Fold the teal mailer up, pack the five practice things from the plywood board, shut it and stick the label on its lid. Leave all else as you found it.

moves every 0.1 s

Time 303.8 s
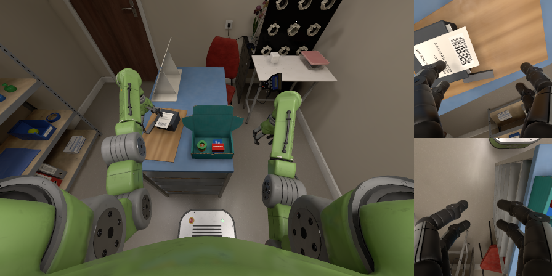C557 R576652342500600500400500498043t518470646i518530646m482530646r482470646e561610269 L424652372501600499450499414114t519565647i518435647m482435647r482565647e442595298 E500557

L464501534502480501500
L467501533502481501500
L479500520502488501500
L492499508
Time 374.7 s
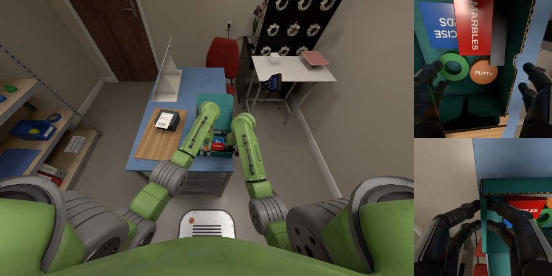C557 R540669342500599517400500505002t519492645i518510646m482510645r482492646e553624257 L502673343494599489494489401123t519569646i518430647m482430647r482570647e474617280 E500557

L486502486502499500500
L491506491
L497510496501500500500
L500512499
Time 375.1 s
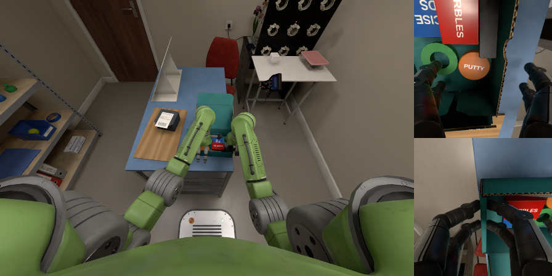C557 R540669342501599517400500505002t519492645i518510646m482510645r482492646e553624257 L499675340494599491495491401126t519571646i518429647m482429647r482571647e471620275 E500557

Rt499529481i501455466m501458467r501542468 L501511500
L503506505
L506502509
L508499511
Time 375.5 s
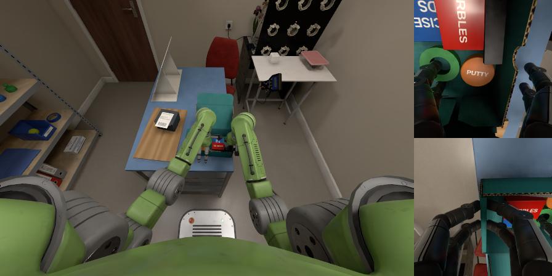C557 R540669342501599517400500505002t518492645i518510646m482510645r482492646e553624257 L500678341494599491495491401126t519571646i518429647m482429647r482571647e472621277 E500557

L508500510
L505499507
hold
L499493499
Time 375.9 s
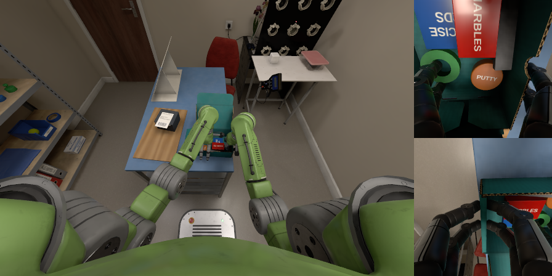C557 R540669342501599517400500505002t518492645i518510646m482510645r482492646e553624257 L502678344494599491495491401126t519571646i518429647m482429647r482571647e474620280 E500557

L498486498
L498482498
L497483496499501501500
L491487489498507503500
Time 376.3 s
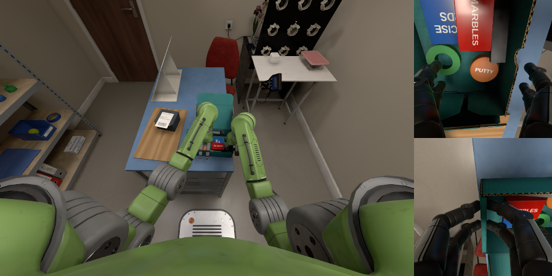C557 R540669342501599517400500505002t518492645i518510646m482510645r482492646e553624257 L501672344494599491494491401126t519571646i518429647m482429647r482571647e473617279 E500557

L484491482497513506500
L480494478496516508500
L480494478495516508500
Re500502499 L480496480494516507500e496491488
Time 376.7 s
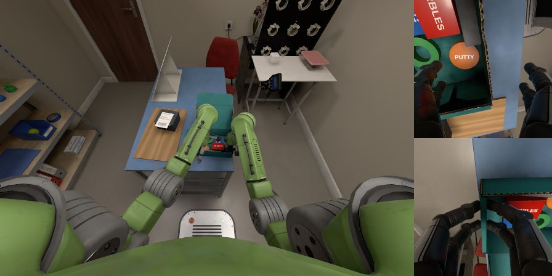C557 R540669342501599517400500505002t518492645i518510646m482510645r482492646e553624257 L494669336483598489476485404126t519571646i518429647m482429647r482571647e471616274 E500557

Re500503499 L481497484493516506500e496488491
L481498487492516505500
L481499489491516504500
L481499489491516503500
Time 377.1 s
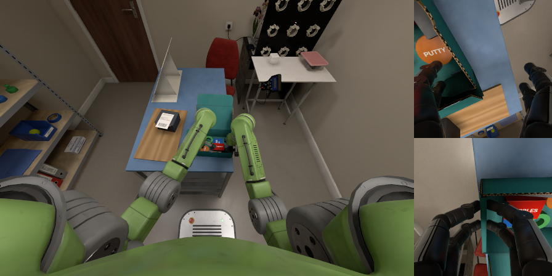C557 R540670342501599517400500505002t518492645i518510646m482510645r482492646e553626257 L486670330474595484456474414126t519571646i518429647m482429647r482571647e470615270 E500557

L483499490492515503500
L489499493494510502500
hold
Lm500501500
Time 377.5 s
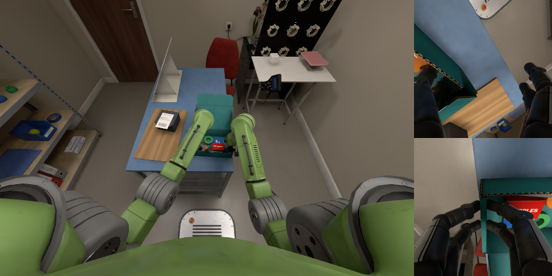C557 R540670342501599517400500505002t518492645i518510646m482510645r482492646e553626257 L481669327469593480444466424126t519571646i518429647m482428646r482571647e469614269 E500557

hold
L499500499
L498503499m500501501
L497506498
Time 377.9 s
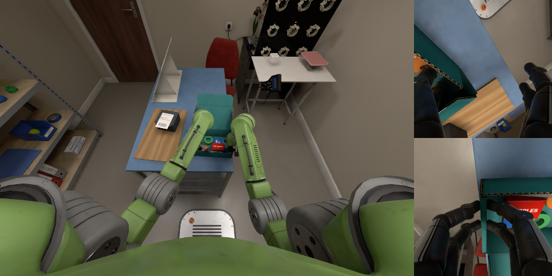C557 R540670342501599517400500505002t518492645i518510646m482510645r482492646e553626257 L481670327469593480445466424126t519571646i518429647m482429646r482571647e469614269 E500557

L497508498
L498508499
L500509500
L500509500
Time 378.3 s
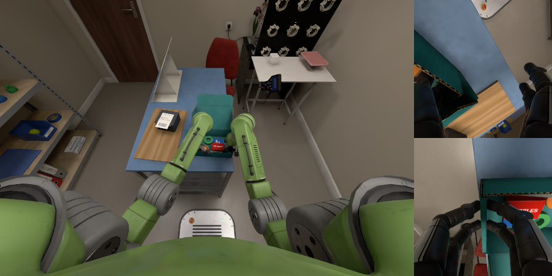C557 R540670342501599517400500505002t518492645i518510646m482510645r482492646e553626257 L480673327469593480445465424126t519571646i518429647m482429647r482571647e468617269 E500557

hold
Lm500501500
L501500504
L502500509
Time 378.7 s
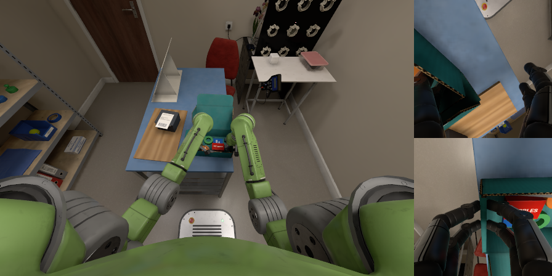C557 R540670342501599517400500505002t518492645i518510646m482510645r482492646e553626257 L481674328469593480445465424126t519571646i518429647m482430647r482571647e469618270 E500557

L503500512
L503499511m500499500
L504499508
L506499504
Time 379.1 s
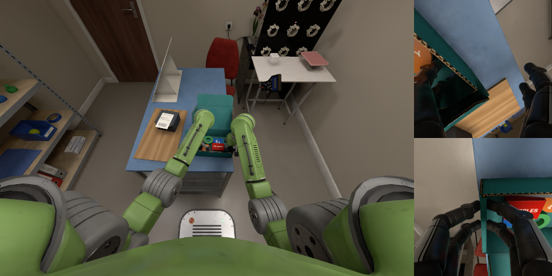C557 R540670342501599517400500505002t518492645i518510646m482510645r482492646e553626257 L482674332469593480445465424126t519571646i518429647m482429647r482571647e470617274 E500557

L508500503
L507500502
L504499501
hold
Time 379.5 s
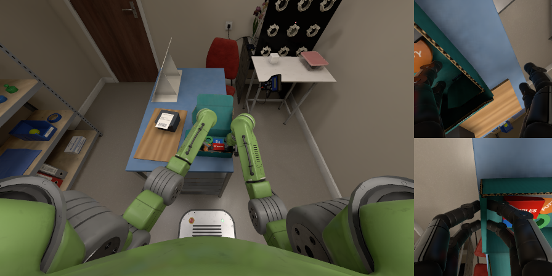C557 R540670342501599517400500505002t518492645i518510646m482510645r482492646e553626257 L484674333469593480445465424125t519571646i518430647m482429647r482571647e472617276 E500557

L499496498
L497492498
L499483500502498499500
L502477502503494498500
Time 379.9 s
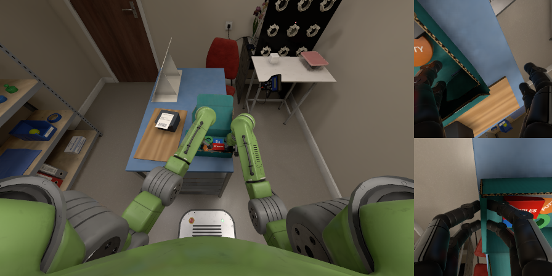C557 R540670342501599517400500505002t518492645i518510646m482510645r482492646e553626257 L484670333470594482446468422126t519571646i518429647m482429647r482571647e471615275 E500557

L506482502505489497500
L509492501506485495500
L510499500508484494500
L510501500508483494500
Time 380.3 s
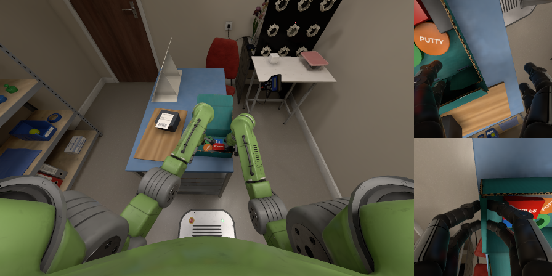C557 R540670342501599517400500505002t518492645i518510646m482510645r482492646e553625257 L488667334480597486461479410126t519571646i518429647m482429647r482571647e470612273 E500557

L511502500508483494500
L511501500508484494500
L506501500506490496500
L502500500502496498500
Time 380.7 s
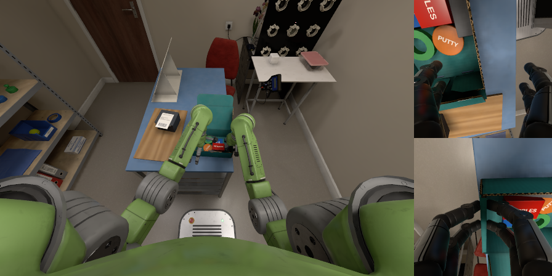C557 R540670342501599517400500505002t518492645i518510646m482510645r482492646e553626257 L492667334489599492478489403126t519571646i518429647m482429647r482571647e468614270 E500557

L500500500500499499500
hold
L500497499501501499500t500497500i500502500m500502500r500498500
L501484498503506496500t500495500i500505500m500504500r500495500
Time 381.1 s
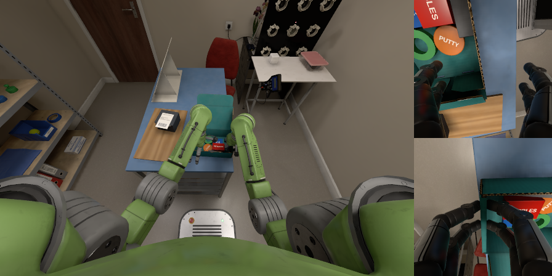C557 R540670342501599517400500505002t518492645i518510646m482510645r482492646e553625257 L492666334490599492477490403123t519569647i518431647m482430647r482570647e468614269 E500557

L501470498505511492500t500492500i500507500m500506500r500493500e493500489
Re500503500 L498468500507513489500t500489500i500511500m500510500r500489500e491505488
Re500501499 L494476502507514489500t500491500i500511499m500511499r500489499e490509490
L491486504507514489500t500493500i500510500m500510500r500490500
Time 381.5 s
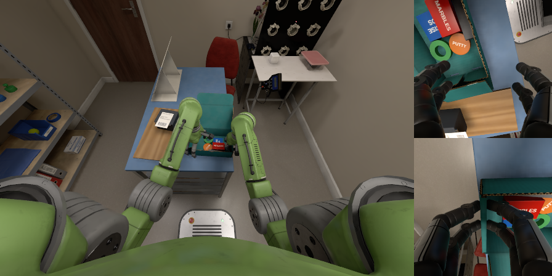C557 R540668342501599517400500505002t518492645i518510646m482510645r482492646e553624257 L491653335504600503459504409098t519557647i518443647m482442647r482557647e465613265 E500557

L488494505506514489500t500495500i500504500m500503500r500496500
L486499506506514489500t500499500m500501500
L486501507507514489500t500502501i500509501m500508501r500491501
L486502508507514489500t500503500i500501500m500501500r500498500
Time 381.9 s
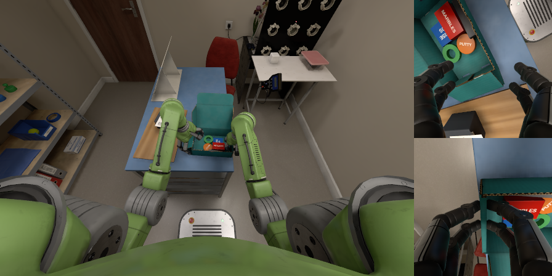C557 R540668342501599517400500505002t518492645i518510646m482510645r482492646e553624257 L486653338521597510444521420091t519556647i518449647m482447647r482551647e460618261 E500557

L485502508507514489500t500499500r500500499
L485502507507514489500t500491500i500508500m500508500r500492500
L486502507507514489500t500497500i500498500m500500499r500502500
L486502507507514489500t500495500i500505500m500506500r500495500
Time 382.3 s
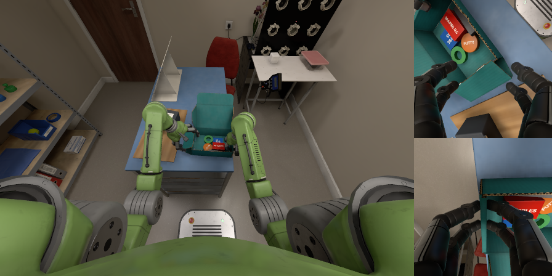C557 R540668342501599517400500505002t518492645i518510646m482510645r482492646e553624257 L481654342539591513433538436084t519551647i518451647m482450647r482549647e457622261 E500557

L486502508508513489500t500499499i500500499m500500499r500500499
L488503508508513489500t500499500m500502500r500498500
L490504508507514489500t500493500i500510500m500511500r500490500
Rt501529480m500457467r500542469 L492505507507514489500t500499500i500501500m500502500r500499500
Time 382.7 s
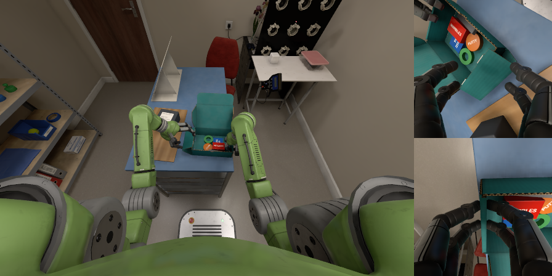C557 R540668342501599517400500505002t518492645i518510646m482510645r482492646e553624257 L476655345555582513430554454075t519547647i518456647m482456647r482544647e454625263 E500557

L492507507507514489500t500499500i500498500m500499500r500502500
L493507507507513490500
L493507507507514489500
L493507507507514489500
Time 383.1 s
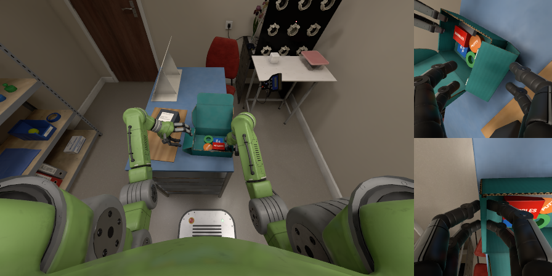C557 R540668342501598517400500505002t518492645i518510646m482510645r482491646e553624257 L474658348570571508432569474079t519548647i518453647m482453647r482548647e450626268 E500557

L493507507507514489500
L495508507507513489500
L498510506508513489500
L502513505508513489500
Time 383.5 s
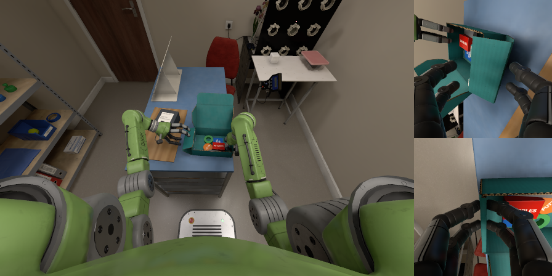C557 R540668342501598517400500505002t518492645i518510646m482510645r482491646e553624257 L472661351581559501441581495079t519548647i518452647m482453647r482548647e446626276 E500557

L504514504507513490500
R500504498 L504509502504508494500
L502503500
hold
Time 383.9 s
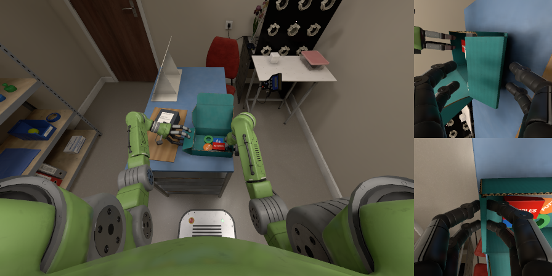C557 R540668342501598517400500505002t518492645i518510646m482510645r482491646e553624257 L474664351585553495448585504079t519548647i518452647m482453647r482548647e444626281 E500557

R500504498500500500500
Re500496498 L502500499t500498500i500502500m500501500r500498500e501495500
L512503499t500495500i500507500m500506500r500494500e505498498
L522505498t500498500i500502500m500502500r500498500
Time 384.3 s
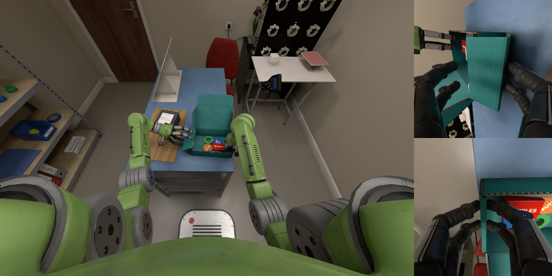C557 R540670342501598517400500505002t518492645i518510646m482510645r482491646e553624256 L477667351585553495447585504073t519545647i518456646m482455647r482545647e445626281 E500557

L524504497500500503500t500496500i500504500m500504500r500496500
L520498498501500506500i500505500m500505500r500494500
L517497498501500509500t500490499i500516498m500515498r500484498
L515498498501500511500t500487498i500520497m500520497r500479497
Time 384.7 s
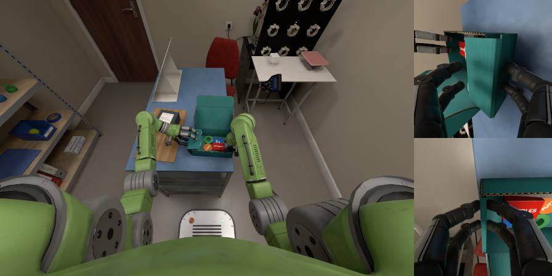C557 R540670342501598518400500505002t518492645i518510646m482510645r482491646e553624256 L484667351579561496439579505057t519539646i518465646m482465646r482538646e449628278 E500557

L513499499501500510500t500495499i500508499m500508499r500490499
L510499499501500509500t500493500i500506500m500506500r500491500
L509501499501500511500t500502501i500491502m500492502r500505501
L508502498501500515500t500503501i500491502m500491501r500507501
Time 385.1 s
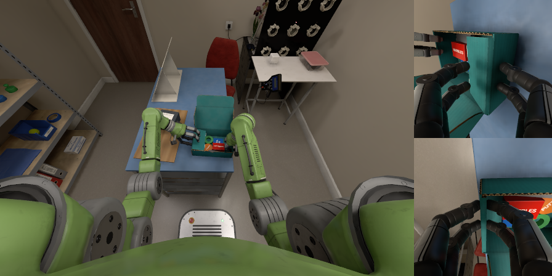C557 R540670342501598517400500505002t518492645i518510646m482510645r482491646e553624257 L488667351569573497427569505048t519533646i518470646m482469646r482533646e453627277 E500557

L509503498501500518500t500505501r500508501
L508503499501500518500t500504500r500506501
L506504499501500517500
L504505499502500515500t500501500r500499500
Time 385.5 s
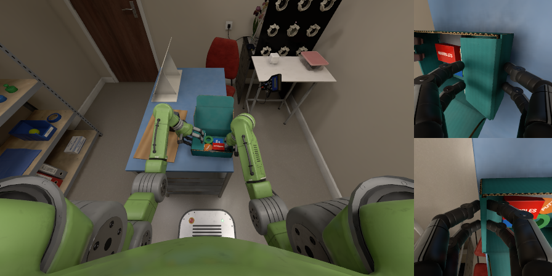C557 R540670342501598518400500505002t518492645i518510646m482510645r482491646e553624257 L489669351548587498413548506059t519539646i518464647m482463646r482540647e457627276 E500557

L504506499502499515500
L504506499501499515500r500497500
L502509499501500517500r500497500
L500512500501500517500t500498501
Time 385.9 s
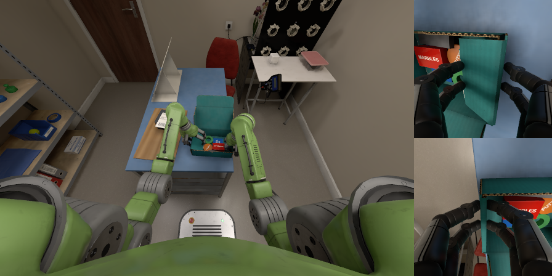C557 R540670342501598518400500505002t518492645i518510646m482510645r482491646e553624257 L490673351528596499404528506059t519539647i518463647m482463646r482538647e461627276 E500557

L500509499501500511500t500498500r500497500
L500503499501500505500i500499500
hold
L500499500500500500500
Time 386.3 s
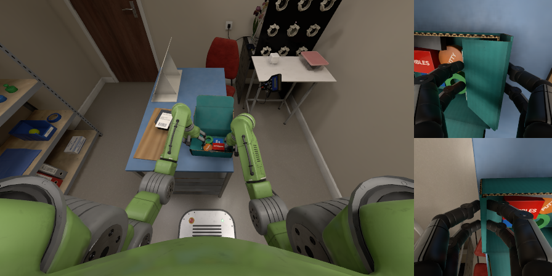C557 R540670342501598518400500505002t518492645i518510646m482510645r482491646e553624257 L489675351521598500402521506058t519537647i518463647m482463646r482537647e463627276 E500557

hold
Lr500499499
Lt500497500i500503500m500502501
L499499500500500499500t500494499i500509498m500508499r500491498
L499498500500500497500t500487498i500518497m500518497r500482497
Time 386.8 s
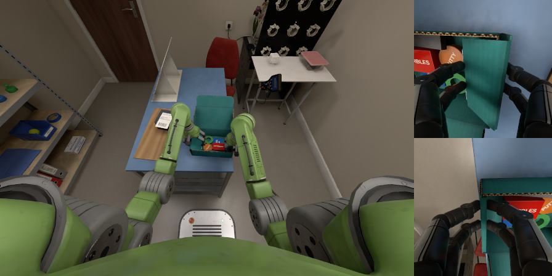C557 R540670342501598518400500505002t518492645i518510646m482510645r482491646e553624257 L489674351522598500403522506052t519535647i518467646m482467646r482534646e463627276 E500557

L499497500500500496500t500483496i500524494m500524494r500475494
L499497500i500517496
L500499500500500501500t500485496i500512497m500513497r500479495
L501502500501500504500t500489498i500504501m500505500r500484497
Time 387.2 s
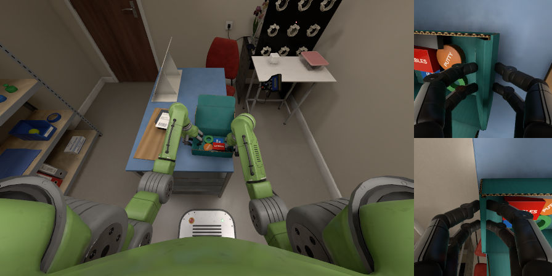C557 R540670342501598517400500505002t518491645i518510646m482510645r482491646e553624256 L488674351523597500403523506021t519522644i518486642m482486642r482522644e462627276 E500557

L502503500501500506500t500494500i500498502m500499502r500490499
L502502499501501506500
L501502499500501506500t500499500i500494502m500496502r500496499
L500503499500500505500t500497499i500499500r500494498
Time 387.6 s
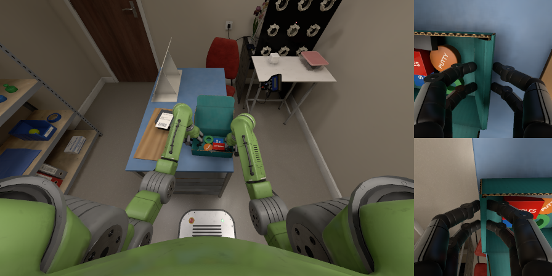C557 R540670342501598518400500505002t518492645i518510646m482510645r482491646e553624256 L487676351515599500401514507023t519521645i518482645m482483644r482520645e463627276 E500557

Rt500529481i500456467m500458466 L499503499500500505500t500492497i500509497m500506498r500487495
L498503499501500505500t500490496i500514494m500513494r500483493
L498503499501500505500i500513495r500485495
L499502499500500505500t500489497i500513495m500513495r500483494
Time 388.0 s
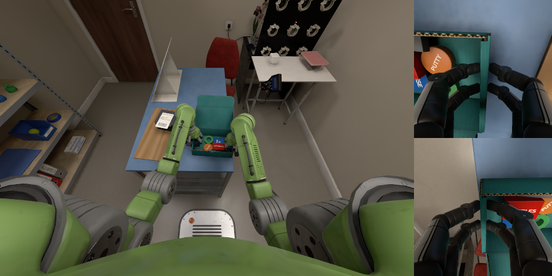C557 R540670342501598517400500505002t518492645i518510646m482510645r482491646e553624256 L486677351508600501400508506007t519514642i518491641m482491641r482513643e464627276 E500557

Li500508498m500508498r500484495
L501501499i500508498m500507499
L502501499m500508498
L502501499t500495498i500507497m500506498r500489496
L502501499500500500500t500497499i500504498m500503499r500492497
Lt500499500i500501500m500500501r500495498
Lt500497499i500503499m500502499r500492497
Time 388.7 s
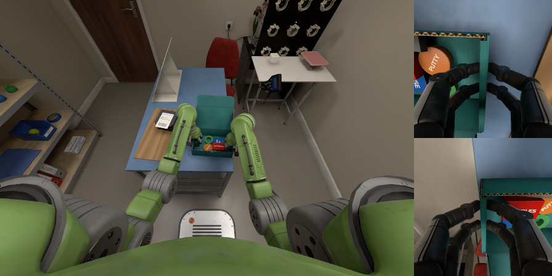C557 R540670342501598518400500505002t518492645i518510646m482510645r482491646e553624257 L486677352506600501400505506006t519513644i518491642m482491643r482512643e465627277 E500557

L501501499500500501500t500487494i500517491m500517492r500478489
L500501499500500502500t500476486i500531479m500531479r500465477
L500501499500501502500i500531479r500465477
L500500499500501503500i500531479m500531479
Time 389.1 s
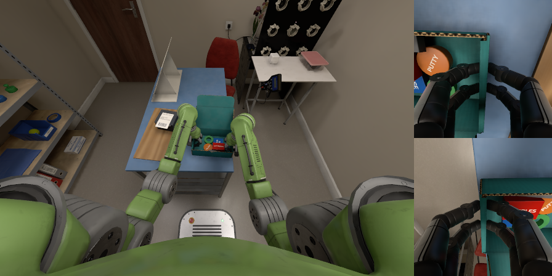C557 R540670342501598517400500505002t518492645i518510646m482510645r482491646e553624257 L485677351504600501400503506003t519511643i518492642m482492642r482510643e465627277 E500557

L499500499500500503500t500478488m500531480
hold
L499503499501500501500
L499507499
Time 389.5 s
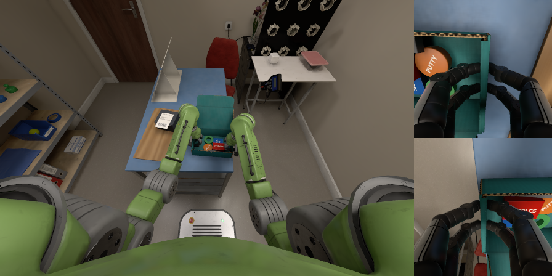C557 R540670342501598518400500505002t518492645i518510646m482510645r482491646e553624257 L485677351501600501400501506002t519510643i518492642m482492642r482510643e465627277 E500557

L499510499
L499512499
L498513499
hold
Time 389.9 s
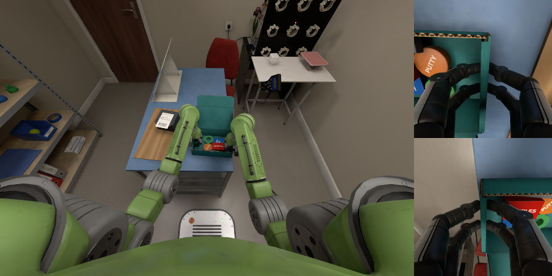C557 R540670343501598518400500505002t518492645i518510646m482510645r482491646e553624258 L485678353501600503400500506002t519510643i518492641m482492642r482510642e465628278 E500557

hold
R499506499
R499507500
R499509500
R499510500499501500500
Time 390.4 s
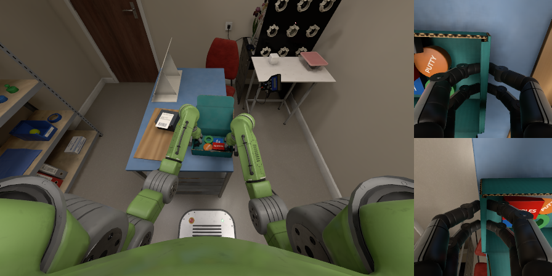C557 R540670343501598518400500505002t518492645i518510646m482510645r482491646e553624258 L485678353501600503400500506002t519510643i518492641m482492642r482510642e465628279 E500557

R499511500
R499510500 L499512499
R499505500m500459470r500543467 L499508499
R499501500t500523486i500464477m500467479r500535477 L498505499
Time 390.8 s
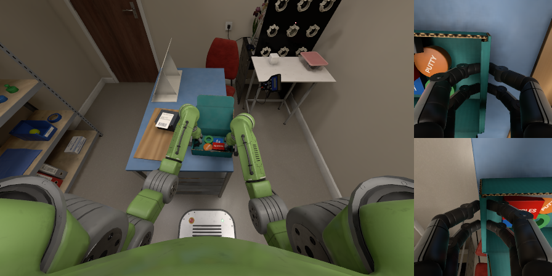C557 R540670342501598517400500506002t518491645i518510646m482510645r482491646e552624258 L485677352500600502400500506002t519510643i518492641m482492642r482510642e465627278 E500557

R499500500t500508496i500486494m500487494r500513494 L498504499
Rt500499500i500500501m500500501r500500501
Rt500499500i500501500m500501500r500499500
Rt500499500i500501500m500501500r500499500
R499501500t500499499i500502499m500502499r500499499
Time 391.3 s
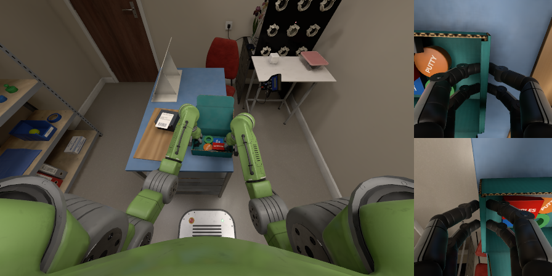C557 R539670342501599517400500506008t518488646i518512647m482512646r482488647e552624257 L485677352500600502400500506002t519510643i518492641m482492642r482510643e465627277 E500557

Rt500495499i500506499m500506499r500494499
Rt500489500i500511499m500511500r500489499
Rt500490501i500509500m500508501 L499505499
Rt500495501m500505501r500494500
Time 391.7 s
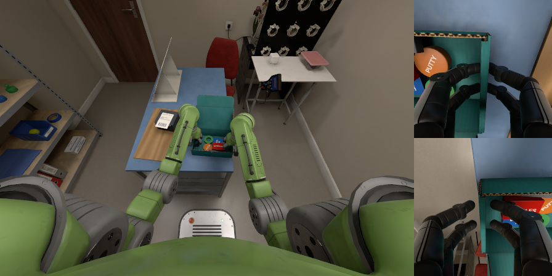C557 R539670342501599517400500506025t518479646i518520646m482520646r482480646e552624257 L485677352500600502400500506002t519510643i518492641m482492642r482510643e465627277 E500557

R499497499t500497501i500504501m500504501r500496501
R498486499t500492501i500508501m500509501r500492501
R495474498499500501500t500487500i500513500m500514500r500487500
R489472496498500502500t500483500i500517500m500517500r500483500
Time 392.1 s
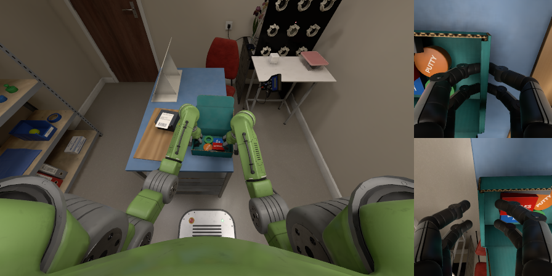C557 R539664342500599517400499506041t518471647i518528647m482528647r482472647e552622258 L485677352500600502400500506002t519510643i518492641m482492642r482510643e465627277 E500557

R483478494497499503500t500482500i500519500m500519500r500481500
R476487491495499505500t500482500i500519500m500519500r500481500
R472494490494500506500t500482500i500519500m500519500r500481500e496497506 Le500501499
R470500489493500506500t500482500i500519500m500519500r500481500e496499505
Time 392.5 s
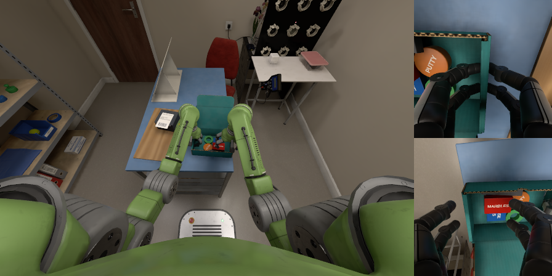C557 R530658338494599511400494506087t518448647i518551647m482551647r482449647e551618260 L485677352500600502400500506002t519510643i518492641m482492642r482510643e465627277 E500557

R470503489494499506500t500483500i500519500m500519500r500481500e496499504 Le501504501
R469505488494499507500t500483499i500517499m500517499r500483499
R471507489494499507500t500490499
R482505493t500495500r500495500
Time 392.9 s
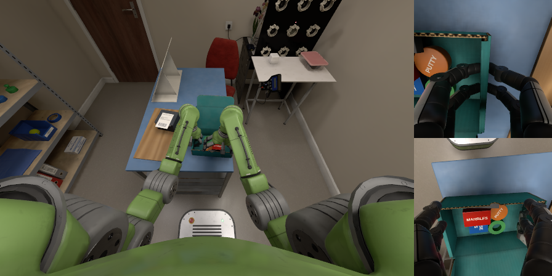C557 R517660333486599503401486506126t518427646i518572646m482572646r482427646e549617261 L485678352500600502400500506002t519510643i518492641m482492642r482510643e465627277 E500557

R493502497498500502500
R499500499
hold
hold
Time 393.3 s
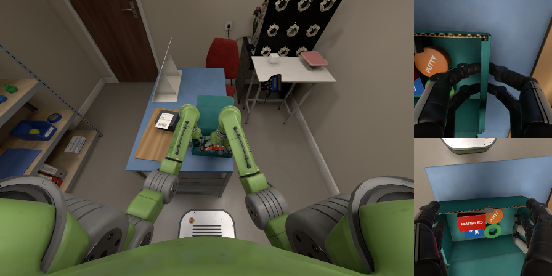C557 R516661332484599501401484506126t518426647i518574646m482574646r482426647e549617261 L485678352500600502400500506002t519510643i518492641m482492642r482510643e465627277 E500557

hold
hold
hold
R500501501
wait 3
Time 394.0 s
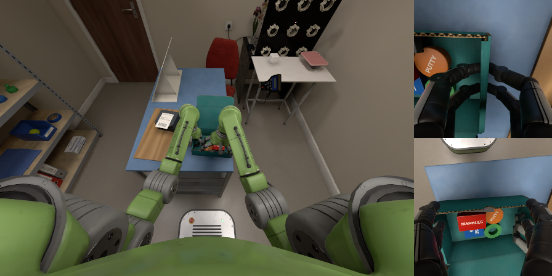C557 R516661333484599501401484506126t518426647i518574646m482574646r482426647e549617261 L485678352500600502400500506002t519510643i518492641m482492642r482510643e465627277 E500557

R499512499
R499525499
R499530499
R499527500
